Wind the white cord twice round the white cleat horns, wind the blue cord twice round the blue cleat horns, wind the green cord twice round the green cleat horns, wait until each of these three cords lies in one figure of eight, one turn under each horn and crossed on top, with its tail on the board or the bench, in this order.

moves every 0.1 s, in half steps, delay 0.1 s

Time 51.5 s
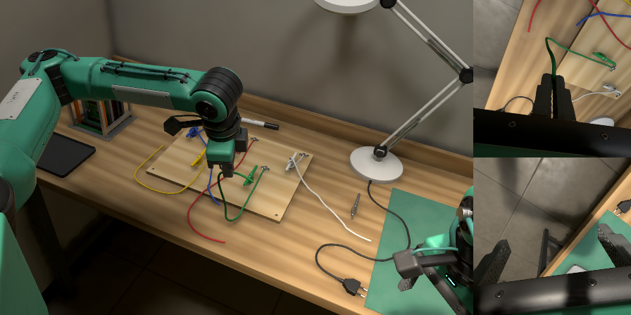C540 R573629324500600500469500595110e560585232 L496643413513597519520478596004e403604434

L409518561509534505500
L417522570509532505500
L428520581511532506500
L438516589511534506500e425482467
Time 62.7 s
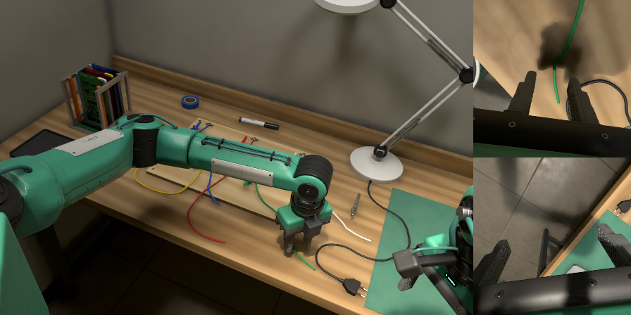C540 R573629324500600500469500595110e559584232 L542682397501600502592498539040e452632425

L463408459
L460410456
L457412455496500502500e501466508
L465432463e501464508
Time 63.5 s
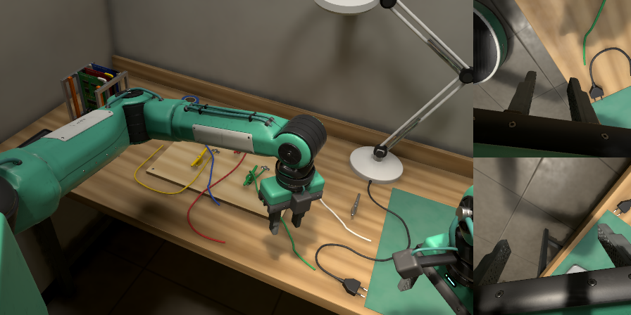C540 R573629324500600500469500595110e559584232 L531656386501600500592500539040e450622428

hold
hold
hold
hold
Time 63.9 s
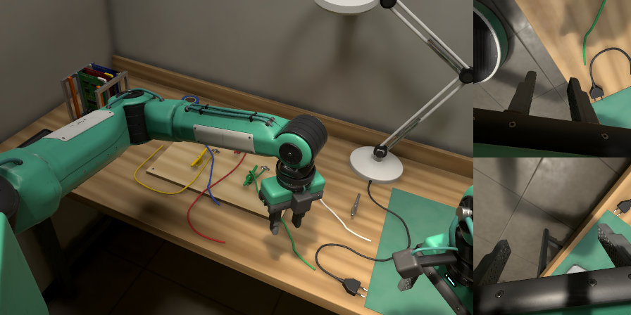C540 R573629324500600500469500595110e559584232 L531656386500600500592500539040e450622428

hold
hold
hold
hold
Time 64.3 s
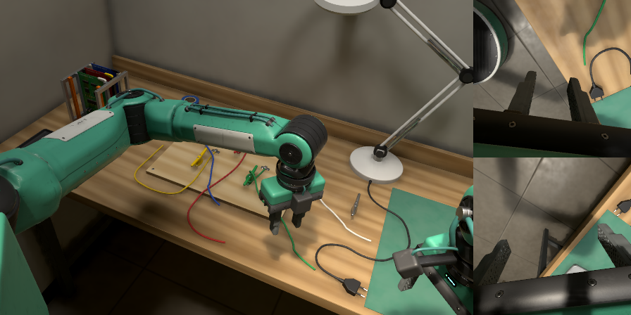C540 R573629324500600500469500595110e559584232 L531656386500600500592500539040e450622428

hold
hold
hold
hold
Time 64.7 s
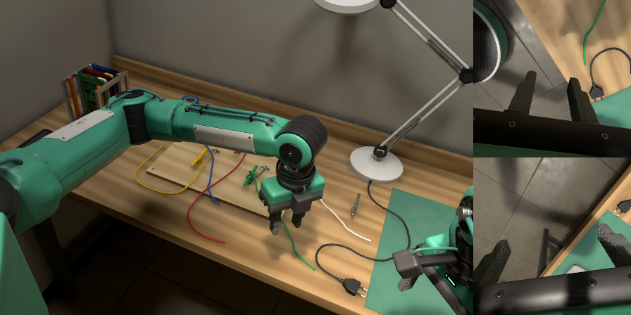C540 R573629324500600500469500595110e559584232 L531656386500600500592500539040e450622428

done
